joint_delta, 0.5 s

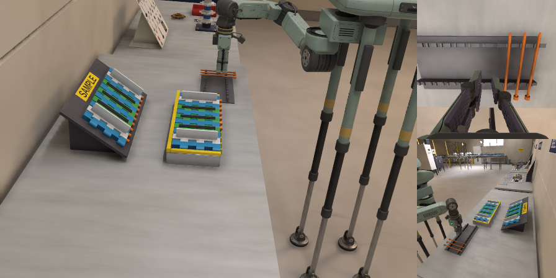R joints 79 102 -73 122 -70 97 -133, 597 -104 84, 0 1 -100, -2 -100 -1, 18. Torso joints 619. Base. Camera 716 1834 769, -4 -88 -47, -100 1 7

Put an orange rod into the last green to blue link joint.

R544479474481463499429500 B500500500
